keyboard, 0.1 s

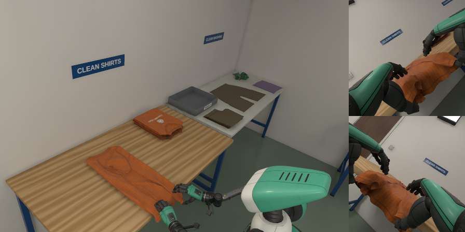R 161 1142 1000, -70 68 21, -65 -74 20, 84, tips 15 -3 124, 21 96 125, 4 96 125, -13 96 122, -28 97 106. L 75 1143 891, -33 73 60, 34 68 -64, 83, tips 15 2 124, 21 -95 126, 4 -96 125, -13 -96 122, -28 -97 106. Base. Camera 1964, 6 51 86, 99 -11 0

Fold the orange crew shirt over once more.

R> f1 w1 L> d1 s1 i1
